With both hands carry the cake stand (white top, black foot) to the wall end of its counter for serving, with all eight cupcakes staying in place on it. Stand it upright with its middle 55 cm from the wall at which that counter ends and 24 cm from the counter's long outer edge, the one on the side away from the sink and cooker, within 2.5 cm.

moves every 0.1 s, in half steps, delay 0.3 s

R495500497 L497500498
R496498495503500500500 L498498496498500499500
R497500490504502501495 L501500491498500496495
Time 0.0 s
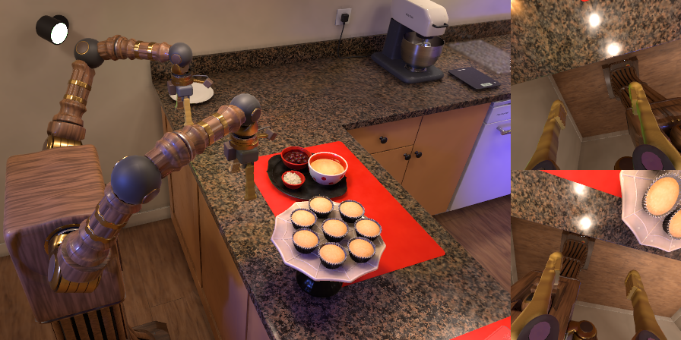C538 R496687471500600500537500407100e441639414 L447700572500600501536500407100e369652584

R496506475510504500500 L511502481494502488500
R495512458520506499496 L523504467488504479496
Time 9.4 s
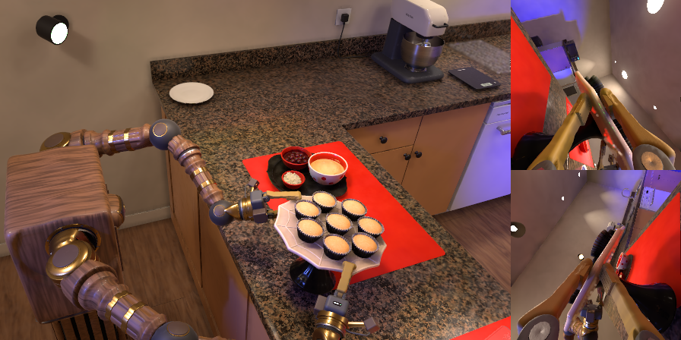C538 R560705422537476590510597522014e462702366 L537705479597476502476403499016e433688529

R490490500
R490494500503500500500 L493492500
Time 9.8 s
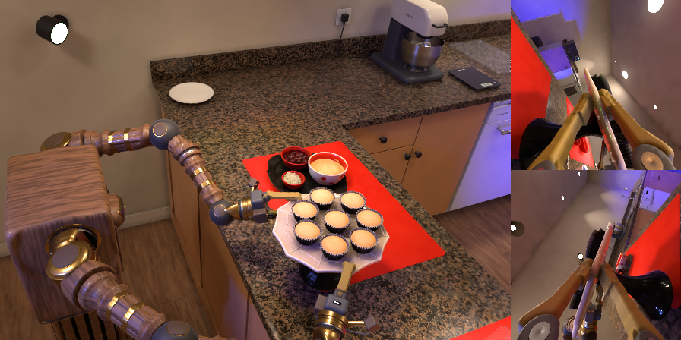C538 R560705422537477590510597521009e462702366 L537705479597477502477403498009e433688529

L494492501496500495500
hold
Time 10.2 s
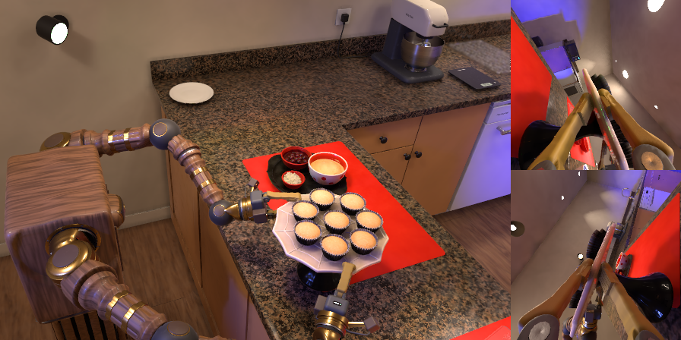C538 R560705422537477590510597521009e462702366 L537705479597477502477403498008e433688529

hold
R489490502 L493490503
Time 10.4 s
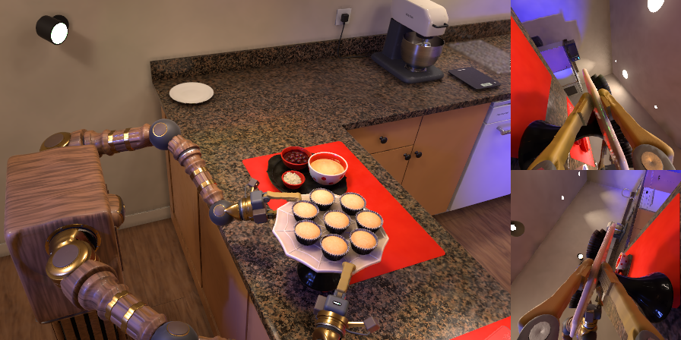C538 R560705422537477590511597521009e462702366 L537705479597477502477403498008e433688529

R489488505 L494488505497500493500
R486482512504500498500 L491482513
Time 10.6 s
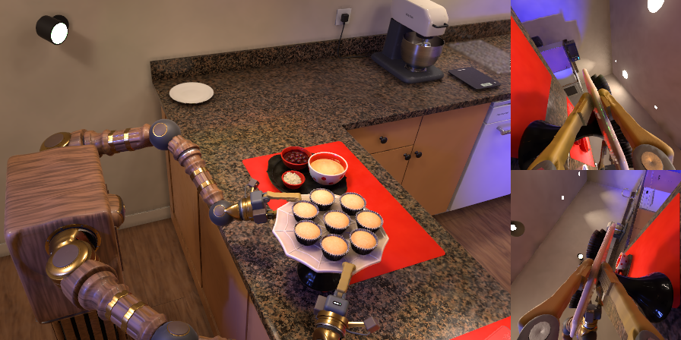C538 R560705422537477590510597521008e462702366 L537705479597477502477403498008e433688529

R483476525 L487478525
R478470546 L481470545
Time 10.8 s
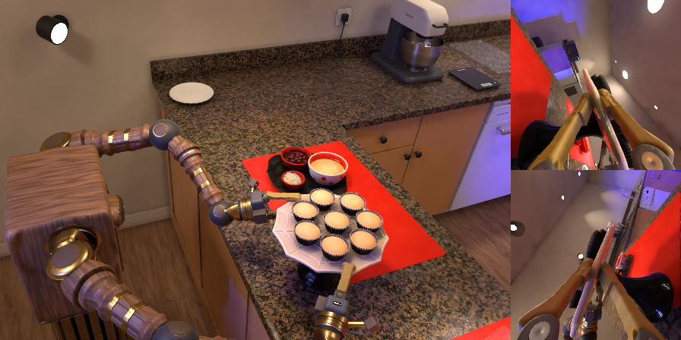C538 R560705423537477590510597521008e462702366 L537705479597477502477403498008e433688529

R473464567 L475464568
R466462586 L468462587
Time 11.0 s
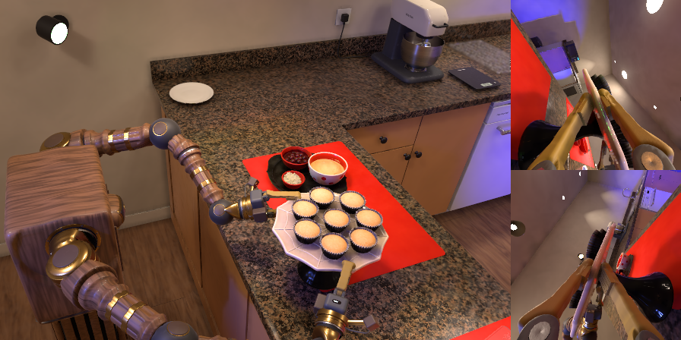C538 R560705424537476590511597521008e462702366 L537705480597476502476403498008e433688529

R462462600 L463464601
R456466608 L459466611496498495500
